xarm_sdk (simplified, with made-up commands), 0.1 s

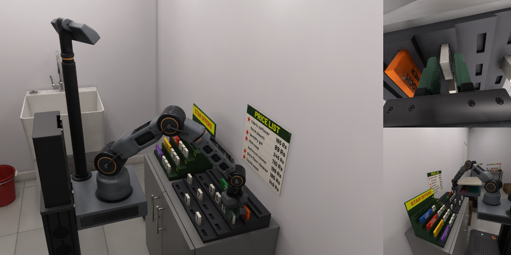R 504 -253 83, 0 1 -100, -100 1 0, 25. Base. Camera -90 -1188 978, 35 84 -42, 93 -37 4
arm.set_servo_cartesian([504.2, -252.9, 82.6, 179.8, 0.4, -90.8])
arm.set_gripper_position(223)
base.move(0.0, 0.0, 0.0)

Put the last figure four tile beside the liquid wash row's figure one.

arm.set_servo_cartesian([504.2, -252.9, 82.7, 179.8, 0.3, -90.8])
arm.set_gripper_position(17)
